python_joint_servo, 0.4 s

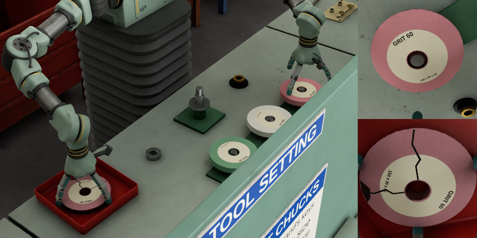R joints 95 82 -121 80 -106 76 -156, 370 -623 26, 0 0 -100, 65 -76 0, 142, tips 0 -82 147, 71 42 146, -72 42 146. L joints 86 20 -94 57 -121 101 -85, 636 174 93, 0 0 -100, 0 -100 0, 142, tips 0 92 140, 80 -46 140, -81 -46 140. Torso joints 425. Base. Camera 1380 -1381 1226, -51 61 -61, 78 63 -3
right.servo_j([1.659, 1.439, -2.106, 1.400, -1.850, 1.331, -2.719])
right.gripper.move(0.142)
right.move_thumb(0.000, -0.082, 0.147)
right.move_index(0.071, 0.042, 0.146)
right.move_middle(-0.072, 0.042, 0.146)
left.servo_j([1.502, 0.357, -1.638, 0.990, -2.116, 1.754, -1.478])
left.gripper.move(0.142)
left.move_thumb(0.000, 0.092, 0.140)
left.move_index(0.080, -0.046, 0.140)
left.move_middle(-0.081, -0.046, 0.140)
torso.move(0.425)
base.move(0.000, 0.000, 0.000)

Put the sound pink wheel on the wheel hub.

right.servo_j([1.803, 1.498, -2.034, 1.462, -2.002, 1.594, -2.799])
right.move_thumb(0.000, -0.092, 0.141)
right.move_index(0.079, 0.046, 0.141)
right.move_middle(-0.079, 0.046, 0.141)
left.servo_j([1.435, 0.342, -1.635, 0.950, -2.123, 1.685, -1.465])
left.move_thumb(0.000, 0.087, 0.143)
left.move_index(0.076, -0.044, 0.143)
left.move_middle(-0.078, -0.044, 0.143)
